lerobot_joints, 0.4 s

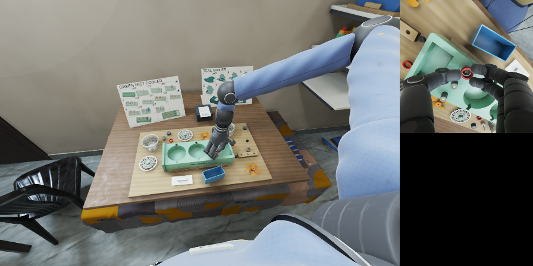R joints 104 50 -125 126 -61 -4 47, 572 -262 913, -3 8 -100, -41 91 9, 16, tips 0 -21 158, 15 18 160, -15 17 160. Torso joints 782. Base. Head -18 47. Camera 132 -32 1597, 65 -20 -73, -30 -95 0
{"j1.pos": 103.6, "j2.pos": 50.3, "j3.pos": -125.1, "j4.pos": 125.8, "j5.pos": -61.3, "j6.pos": -3.7, "j7.pos": 46.6, "grip.pos": 11, "thumb_x.pos": 0.0, "thumb_y.pos": -21.1, "thumb_z.pos": 158.2, "index_x.pos": 15.2, "index_y.pos": 17.8, "index_z.pos": 160.2, "middle_x.pos": -15.2, "middle_y.pos": 16.9, "middle_z.pos": 160.1, "t1.pos": 781.9, "forward.pos": 0.0, "left.pos": 0.0, "turn_left.pos": 0.0, "pan.pos": -17.6, "tilt.pos": 46.7}

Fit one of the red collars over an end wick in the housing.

{"j1.pos": 103.0, "j2.pos": 50.1, "j3.pos": -125.2, "j4.pos": 125.5, "j5.pos": -61.1, "j6.pos": -4.0, "j7.pos": 46.4, "grip.pos": 1, "thumb_x.pos": 0.0, "thumb_y.pos": -18.8, "thumb_z.pos": 157.5, "index_x.pos": 15.2, "index_y.pos": 15.2, "index_z.pos": 159.0, "middle_x.pos": -15.2, "middle_y.pos": 14.4, "middle_z.pos": 159.0, "t1.pos": 781.9, "forward.pos": 0.0, "left.pos": 0.0, "turn_left.pos": 0.0, "pan.pos": -17.6, "tilt.pos": 46.7}
